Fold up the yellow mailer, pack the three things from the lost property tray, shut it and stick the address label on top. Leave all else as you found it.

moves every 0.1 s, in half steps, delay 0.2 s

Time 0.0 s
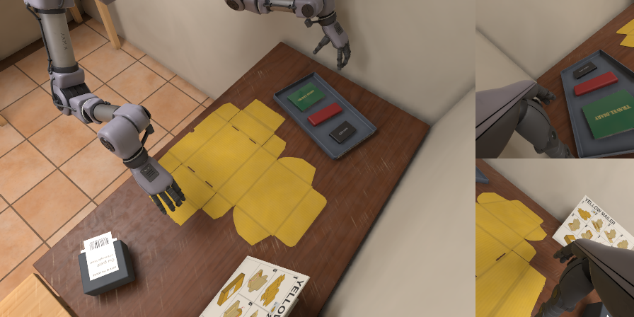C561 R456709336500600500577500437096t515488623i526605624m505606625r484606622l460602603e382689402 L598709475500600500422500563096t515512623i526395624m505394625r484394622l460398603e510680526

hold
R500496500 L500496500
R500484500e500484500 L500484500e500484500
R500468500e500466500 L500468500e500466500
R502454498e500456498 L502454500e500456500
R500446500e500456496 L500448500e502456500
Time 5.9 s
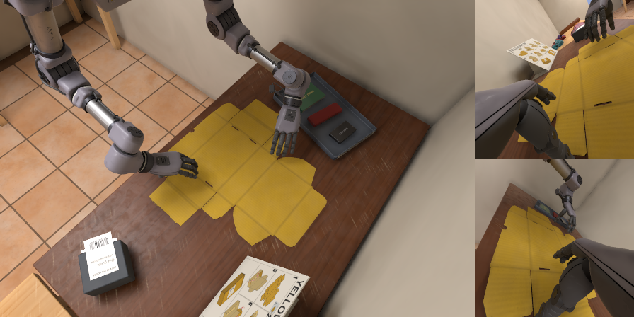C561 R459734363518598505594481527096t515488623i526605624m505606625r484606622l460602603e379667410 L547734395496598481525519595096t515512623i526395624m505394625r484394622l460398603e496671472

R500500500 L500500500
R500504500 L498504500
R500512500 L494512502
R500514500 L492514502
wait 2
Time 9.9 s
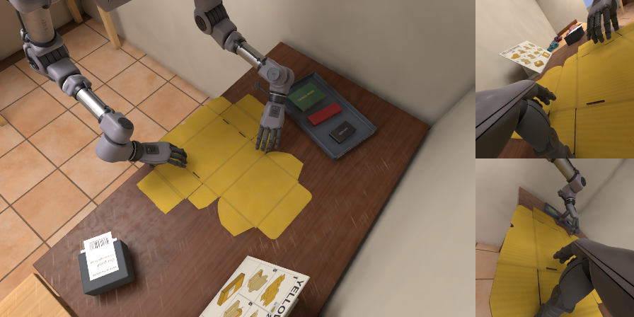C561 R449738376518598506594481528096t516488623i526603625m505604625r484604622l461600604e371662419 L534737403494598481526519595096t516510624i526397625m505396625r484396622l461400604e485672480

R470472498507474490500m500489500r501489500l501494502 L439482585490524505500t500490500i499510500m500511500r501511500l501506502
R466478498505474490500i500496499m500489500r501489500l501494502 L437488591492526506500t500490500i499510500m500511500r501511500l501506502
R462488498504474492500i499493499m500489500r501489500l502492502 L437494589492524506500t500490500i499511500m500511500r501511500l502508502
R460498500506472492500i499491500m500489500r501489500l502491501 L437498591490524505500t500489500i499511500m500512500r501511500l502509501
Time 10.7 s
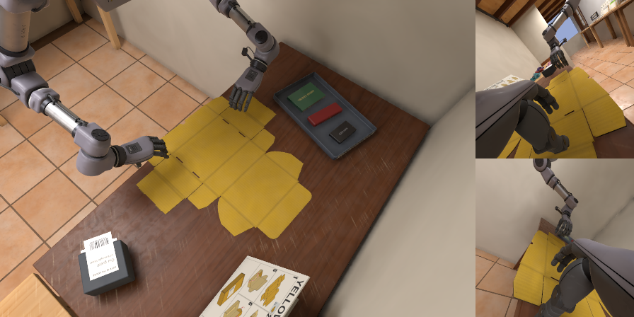C561 R437729376526594521575467557077t515488623i524583626m505578625r487577622l465581610e355657398 L509729436481594473553533578047t515485625i523423626m505423625r486423622l465419610e481661518

R498512498i500495500m500498500l501497500 L485522523496508502500t500496500r500502500l501503500
Rt500509503m500498500l500498500 Lt500497499i500504499l500502500
Rt500524504i499492498m500495498 Lt501487497i499507498m500504499
Rt500506501i500498500m500499500 Lt500499500i500499500m500501500
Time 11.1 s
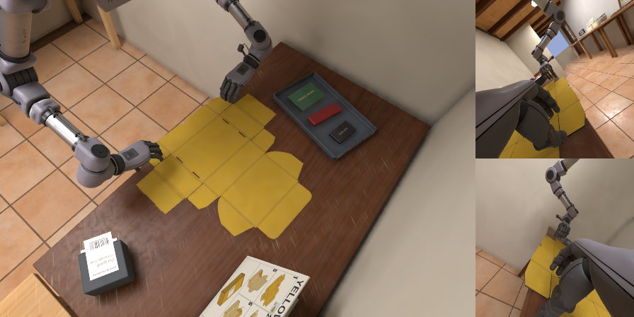C561 R434733375527593526566462565068t515488623i523572626m505570625r487571622l467571610e358659394 L502733447475592471561538569033t515478625i523430626m505430625r487429622l467429610e481658524

Rt500503499m500501500
Rt500498498m500502501 Lt499505501i500496501
Rt500506499 Lm500499500
Rt500509499
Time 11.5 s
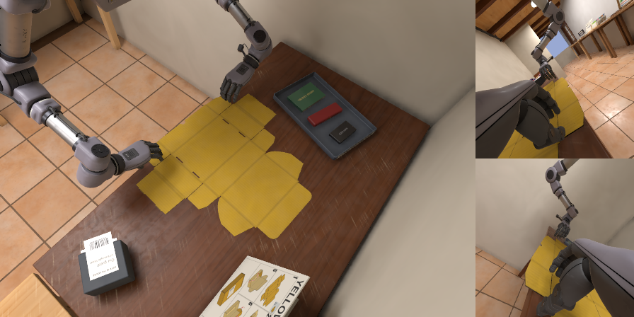C561 R434733376527593526566462565053t515500625i522568625m505568625r487570622l467571610e358659394 L502733447475592471561538569026t516473624i522432625m505432625r487430622l467429610e481658523

Rt500511500
Rt500511500
Rt500511500
Rt500512500
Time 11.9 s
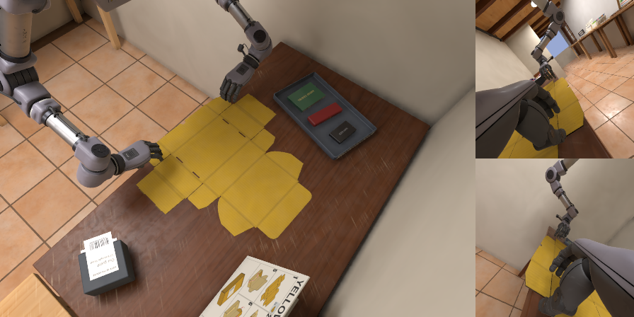C561 R434733376527593526566462565046t515508624i522569625m505569625r487570622l467571610e358659394 L502733447475592471561538569029t515475624i522431625m505431625r487430622l467429610e481658523

Rt500507500
Rt500506500
Rt500511498i500495499m500497499 L498500500
R496502504500498500500t499502500i500501500m500501500 L494500504502500500500
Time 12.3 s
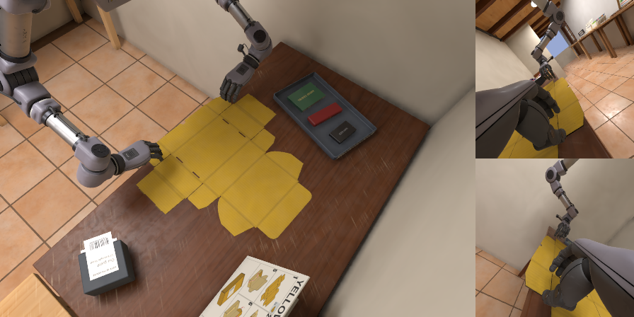C561 R434733376527593526566462565033t515521625i522569625m505569625r487570622l467571610e358659394 L502733447475592471561538569029t515475624i522431625m505431625r487430622l467429610e481658523

R494506506500498502500i500501500m500501500 L492506506
R496520504t500496501 L494520504
R500530502 L496530498
R504524504 L496524494
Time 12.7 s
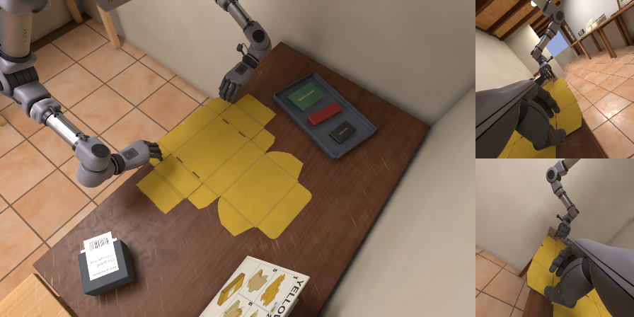C561 R433734376526593526566463565028t515526624i522568625m505569625r487570622l467571610e358659394 L500734448475593472561538570029t515475624i522431625m505431625r487430622l467429610e480658524

R508514508 L492514494
R511506511 L491506489
R513504515 L487504485
R513502515 L487502487t500502501
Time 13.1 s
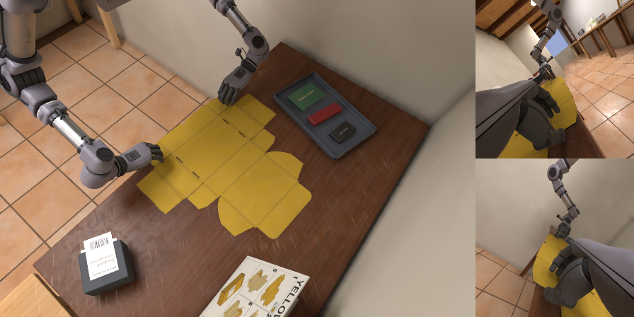C561 R434739377526593527566463565029t515525624i522569625m505570625r487570622l467571610e362661396 L499739447475593472561538570028t515474624i522431625m505431625r487430622l467429610e479660520

R509500511 L490500491t500502501
R508496508 L492496494
R504490506t500503500 L492490494
R504482506 L494482496t501497500
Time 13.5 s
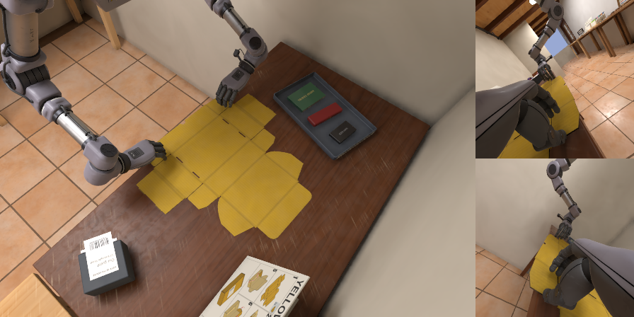C561 R436738379525593526566464566033t515522625i522569625m505570625r487570622l467571610e363661399 L498738445475593473561537570032t515478625i522431625m505431625r487430622l467429610e476661518

R506476506t500506499 L494476494t501494499
R508470508t500508499 L494470494t501492499
R510468509t501510498 L493468490t501491499
R513466513t501511498 L489466487t501489498
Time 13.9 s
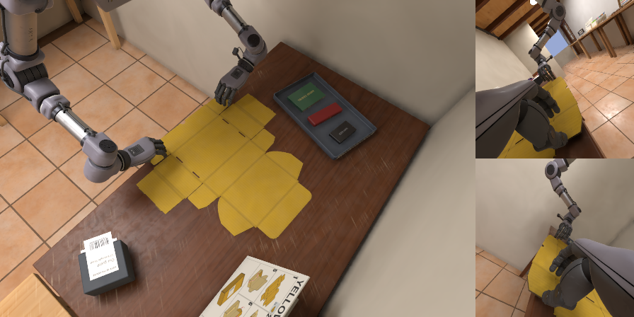C561 R437735380525593526566464566036t514518625i522569625m505570625r487570622l467571610e361661400 L497735444475593472561537570036t515482625i522431625m505431625r487430622l467429610e475660520

R515468517t501512498 L485468483t501488498
R519470519t501513498 L481470481t501487498
R515480515t502515498 L485478483t501485498
R502500502t502516497 L498498498t502484497
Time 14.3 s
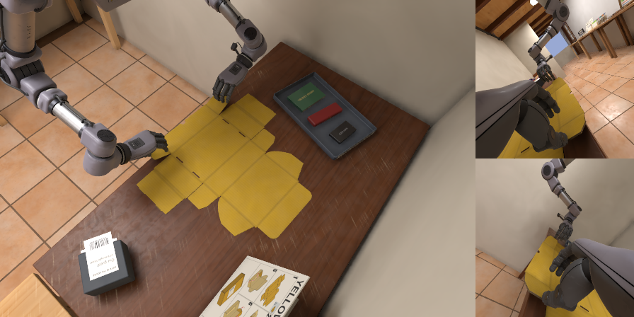C561 R439728382525593526566464566036t514518625i522569625m505570625r487570622l467571610e359659402 L495728442476593473561537570036t514482625i522431625m505431625r487430622l467429610e473658522

R487518487t502516497 L513518513t502484497
R477526477 L523528523t502486497
R473532472t502511498 L526532530t501489498
R473548472t501506499 L526546530
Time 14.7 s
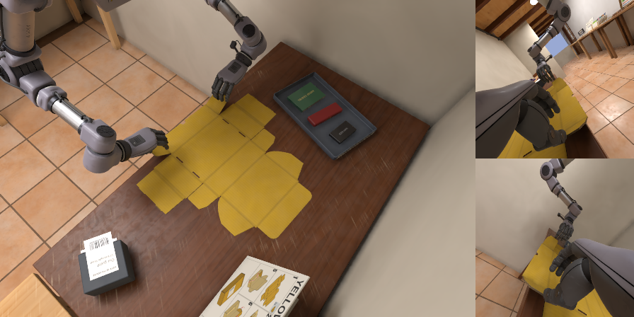C561 R439726382525593526566464566029t515525624i522569625m505570625r487570622l467571610e359659402 L495726442476593473561536570029t515475624i522431625m505431625r487430622l467429610e473658522

R483552479t499494502 L519552519500500500500t499506501
R500536498t499490502 L500538500t499510502
R511518513t499490502 L487518487t499510502
R507508510
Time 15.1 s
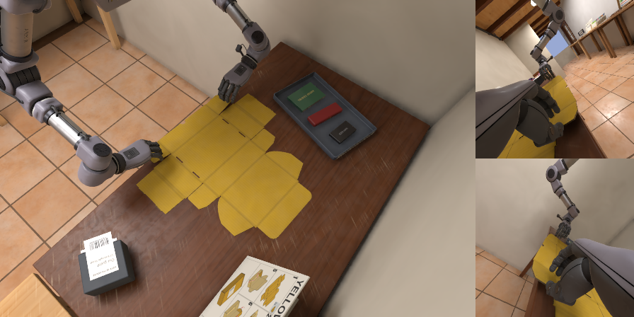C561 R434736377526593527566463565020t516534622i522569625m505570625r487570622l467571610e359660395 L500736447475593472561538570020t516466622i522431625m505431625r487430622l467429610e479658522

L498502496
hold
L500500500
R504498506 L496496496
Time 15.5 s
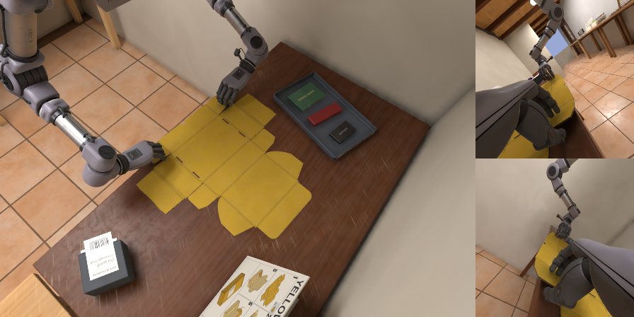C561 R435738378526593527566463565029t515525624i522569625m505570625r487570622l467571610e362661397 L498738446475593472561537570029t515475624i522431625m505431625r487430622l467429610e477660519

R519490521 L483490481
R532476534500500498500 L468478468
R538452540 L462454462
R540440544502500498500 L458442458498500502500
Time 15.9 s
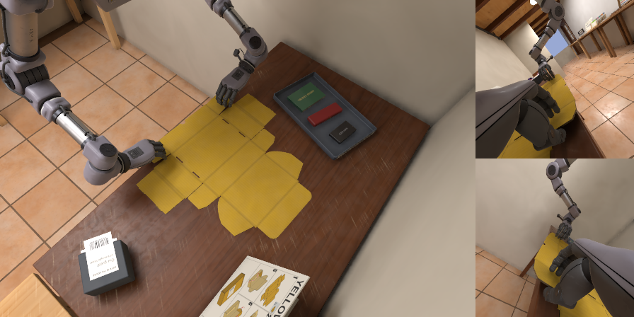C561 R437737380526593527566463565030t515524624i522569625m505570625r487570622l467571610e363662400 L497737444475593472561537570030t515476624i522431625m505431625r487430622l467429610e475661518

R547454553506500494500 L453456449494500506500
R555476559513500489500 L445476441487500511500
R553504553517500483500t500502500 L449504445483500515500t500498500
R547526547517500481500t500503500 L455524451481500519500
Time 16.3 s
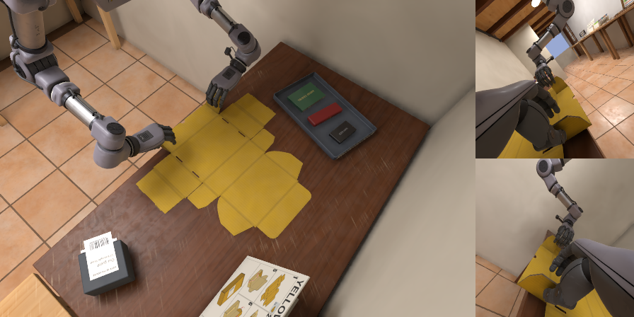C561 R446727391528592528565460565032t515523625i522569625m505570625r487570622l467571610e367662412 L487727434473592470560540569031t515477624i522431625m505431625r487430622l467429610e463661513

R534538536517500481500 L466538464481500517500t500497500
R523542523517500485500 L477542477483500515500
R509534513511500491500 L489534487489500509500
R504516504t501501499 L496516496
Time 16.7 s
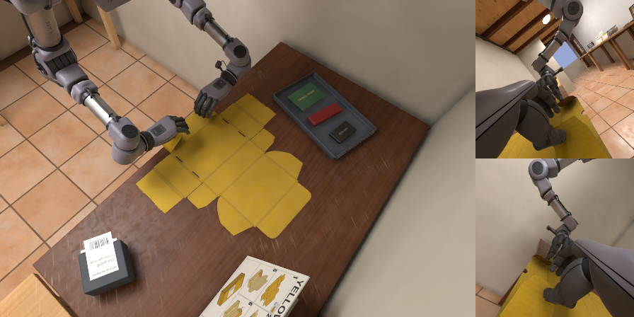C561 R457731401540583539558444559030t515524625i522569625m505570625r487570622l467571610e377665416 L477731423463583459555556563030t515476625i522431625m505431625r487430622l467429610e459665503

R498494498496502502500 L502494502502498496500
R495476490488502507500t500499499 L508476506509496488500t500502500
R487462479479504513500t500498500 L519464513513496481500
R480460471473506515500 L531460520516494473500t500502500
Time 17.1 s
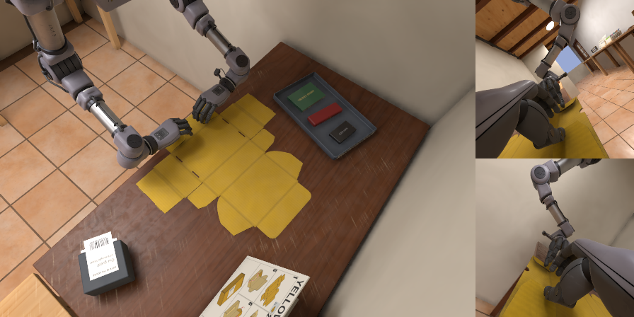C561 R458734403543580542557440557028t516527624i522569625m505570625r487570622l467571610e380666415 L476734421461580455553560561027t515473624i522431625m505431625r487430622l467429610e461666500

R472468460467508512500t500498501 L538468530516494469500
R466484456467508510500 L540482536512494469500
R468500458465508508500 L540498534508492466500
R474508466466506504500 L532510530506492464500
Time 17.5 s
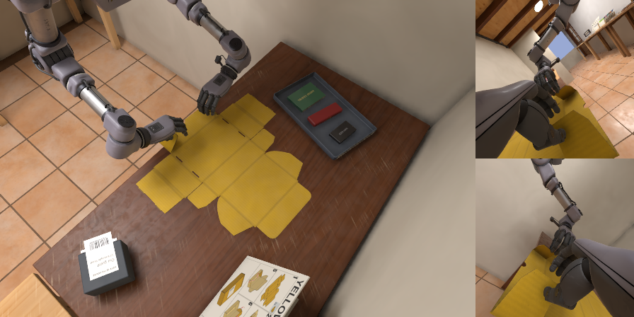C561 R453727395536590523564458564029t515525624i522569625m505570625r487570622l467571610e373662421 L483727426479591463560542569029t515475624i522431625m505431625r487430622l467429610e454662506

R485508485466506498500 L515510517502494466500
R496504500472506496500 L500504504500496472500
R500502504484504499500 L496500502499498484500
hold
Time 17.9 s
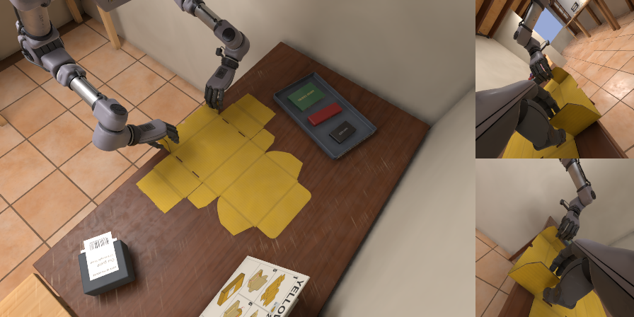C561 R448727388534594498569477569030t515524624i522569625m505570625r487570622l467571610e368658426 L490728432504594467564523573029t515475624i522431625m505431625r487430622l467429610e449657511

hold
hold
Rt500503500i500498500m500498500r500497500l501498500 Lt500498500i500503500m500502500r500503500l501502500
Rt500505500i500495500m500495500r500495500l501495500 Lt500495500i500505500m500505500r500505500l501505500
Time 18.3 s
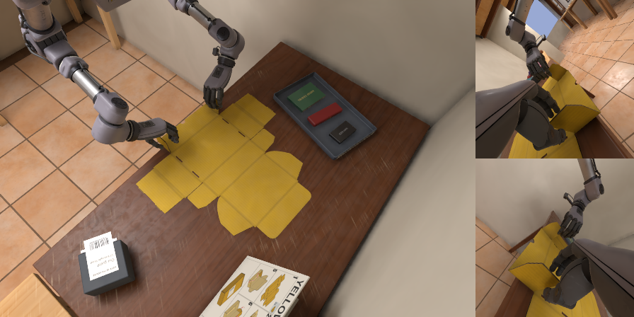C561 R448728388535593491570481569030t515524624i522569625m505570625r487570622l467571610e369657430 L490727432511594466565519574029t515475624i522431625m505431625r487430622l467429610e444656510

Rr500495500 Li500505500r500505500
Rt500505500i500495500m500495500r500495500l501495500 Lt500496500i499505500m500505500r500505500l501505500
Rt500504500i500495500m500495500r500495500l501494500 Lt500496500i499505500m500505500r500505500l501506500
Rt500504500i500495500m500495500r500495500l501494500 Lt500496500i499505500m500505500r500505500l501506500
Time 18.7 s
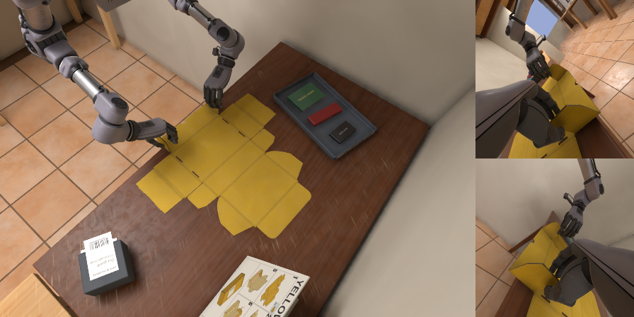C561 R448728388534593491570481569022t515528624i522565625m505565625r488565622l468566610e369657430 L490728432511594466565519574021t515471624i522435625m505435625r488435622l468434610e444656510

Rt500504500i500495500m500495500r500494500l501494500 Lt500496500i499506500m500505500r500505500l501506500
Rt500504500i500495500m500495500r500494500l501494500 Lt500496500i499506500m500505500r500505500l501506500
Rt500505500i500495500m500495500r500494500l501494500 Lt500496500i499506500m500505500r500505500l501506500
Rt499505500i499495500m500495500r501494500l501494500 Lt500496500i499506500m500505500r500505500l501506500
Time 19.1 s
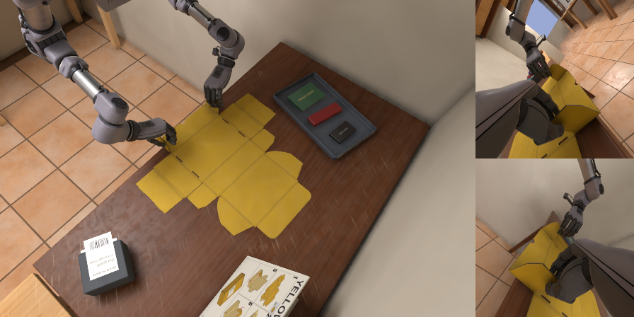C561 R448728388535593491570481569011t515533624i521559625m505559625r488559622l469559610e369657430 L490728432511594466565519574010t515467624i521442626m505441625r488441622l469441610e444656510

Rt499505500i499494500m500495500r500495500 Lt500495500i500505500m500505500r500505500
Rt500505500m500495500 Lt500495500m500505500r500504500
R502498498502498502500t501507497i500496498m500498499r500496500l501497499 L502500496504500502500t500497499i500503499m500501499r500505500l501503499
R508498492509496513500t502519492i499492496m500496497 L509498490513502511500t502486494i499509496m500503497r500505500l501504500
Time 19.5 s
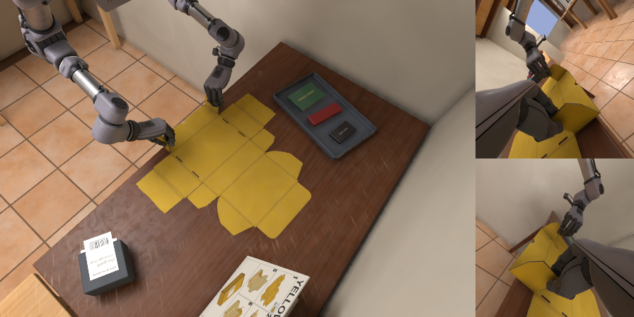C561 R448728388535593491570481569001t515537625i521553626m505554626r489552622l471553610e369657430 L490728432511594466565519574001t515463625i521448626m505446626r489447622l471447610e444656510

R515496487517496521500t504529485i499487493m500493495 L515496485521506517500t503475488i499514493m500506496
R519496483523496525500t504529486i499485493l500499500 L521496481523506523500t504470485i499517492m500508496
R517498481525494525500i499484493m500491496 L519500481525506527500t504472487
R519500481527494526500i499483492 L521500481525506527500m500509496
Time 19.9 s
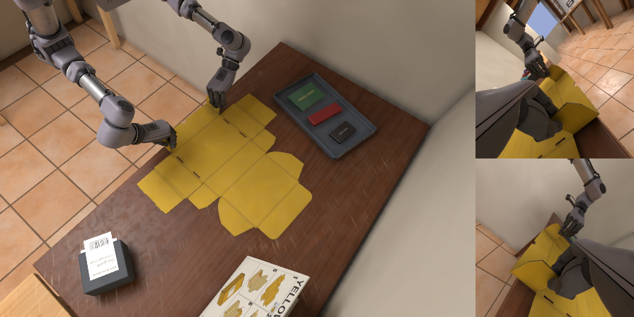C561 R450727386524597500570482569000t515541623i521553625m505554625r489549622l471550609e374660428 L492727431501597476565517574000t515460623i521449625m505447625r489452622l471451610e447659505

R519502481527494526500l500499500 L521502481525506527500t505474488
R521504479527492528500 L521504481525506527500i498519491
R521504479525492525500 L521506479523506525500
R521508479521496519500 L521510479519506523500
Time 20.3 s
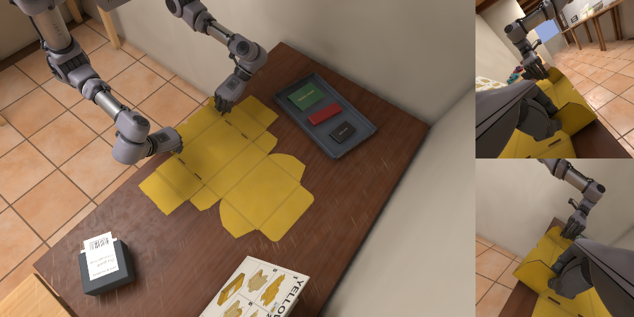C561 R453727383505598520570482569000t515541623i521553625m505554625r489549622l471550609e385667416 L495727427480598495565517574000t515459623i521448626m505447625r489453622l472451610e460667494

R521512479515496517500 L523514479515504519500
R521520479511496513500 L523522479511502511500
R521526481t504525488m500491495 L521528481506502504500
R515534483496502498500 L517536485498500496500
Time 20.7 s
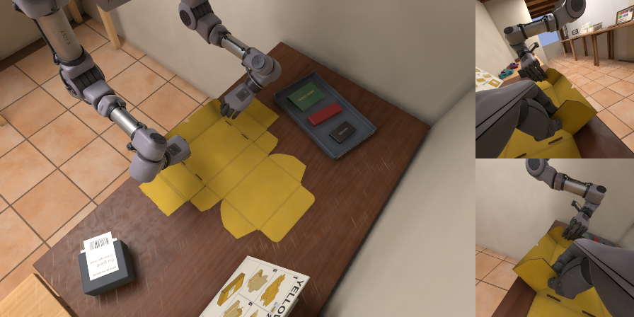C561 R457729379490594534570483569000t515542623i521554625m505554625r489549622l471549609e397671405 L500728423465593508565518574000t516459623i521448626m505447625r489453622l472451610e472671484

R511538489489502489500 L513540491491498489500t503476488
R504536494487502487500t504523489i498481491m500489494 L506538496489496485500
R500530498487504487500 L502534500489496485500t503477489i498521490m500511494
R498524500489504489500 L498526502489498489500
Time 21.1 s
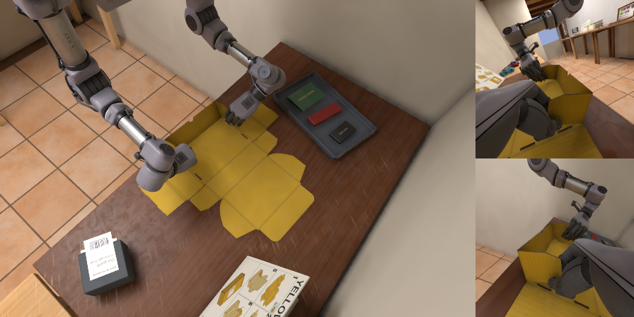C561 R462735375493595531570482569000t515543623i521554626m505555626r489549622l471549609e402672400 L504734419468595506565517574000t515458623i521447626m505446626r489453622l472451610e477672479

R496514504490502491500 L496516506491498489500
R492500508488502491500 L491502510493498490500m500512493r500502499
R487486513489502489500m500488493r500498499 L485488513491498489500
R483480515489502489500 L483482517491498487500
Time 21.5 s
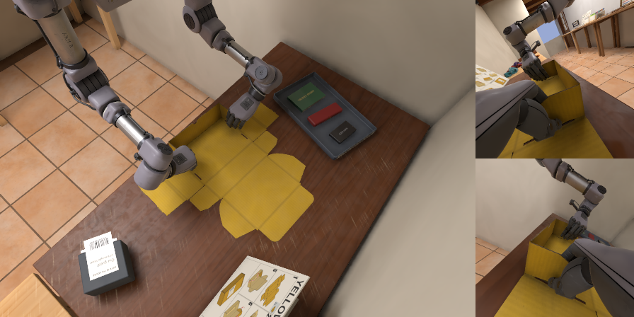C561 R463737374500597525570482569000t515543623i521554625m505555626r489549622l471549609e400672401 L505737418475597499565517574000t515458623i521447626m505445626r489452623l472451610e475672481

R483480515491502489500 L483482517491498489500
L489490509494498494500
hold
R500500500498500500500
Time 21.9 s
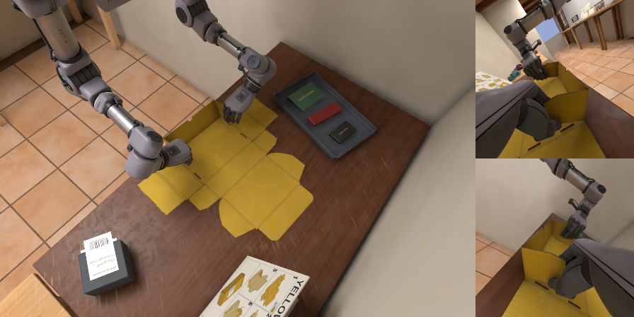C561 R460733376507598518570482569000t515542623i521554625m505555625r489547621l471549609e394671408 L503733421482598493565517574000t515458623i521447626m505446626r489453622l472451610e469670486

hold
hold
R500498500t503515494i499487495m500492496r500501500 L498500502t502485494i499514494m500508496
R498494502t501504499i500497499m500498499r500501500 L496496502t501496499i500503499m500502499
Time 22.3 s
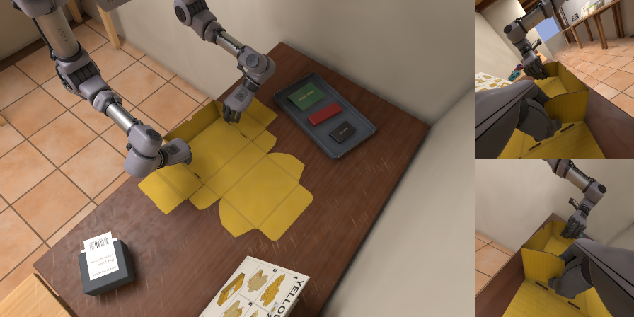C561 R460733376507598517570483569000t515542623i521554625m505555625r489547621l471549609e393670409 L503733421483598492565517574000t515458623i521447626m505446626r489453622l472451610e468670487

R496492504t500499500i500501500m500501500 L496494504t500501500i500499500m500499500r500499500
R494494506l500501500 L494494506l500499500
R494492506i500501500m500501500r500501500l500502500 L494494506t500501500i500499500m500499500r500498500l500498500
R494492506t500500499m500501500r500502500 L494492506r500498500
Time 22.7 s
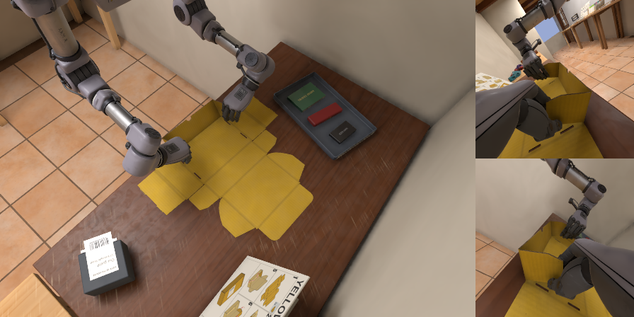C561 R459732377507598517570483569000t514540623i521555626m505556626r489548621l471549609e393670409 L502732421483598492565517574000t515460623i521445626m505444626r489453622l472451610e467670488

R494494506t500497500i500504500m500504500r500504500l499504500 L494492506t500503500i500497500m500496500r500496500l499496500
R498494502t500491500i501509499m500507499r499508500l498510501 L498494502t500509500i501491499m500493499r499492500l498491500
R519496481t501486501i501511499m500510500r499512500l497513501 L519498481t500514500i501489499m500491499r499488500l497487500
R543498456t501487501i501510500m500510500r499514500l497516500 L546500459t500514501i501488499m500490499r499485500l497486500
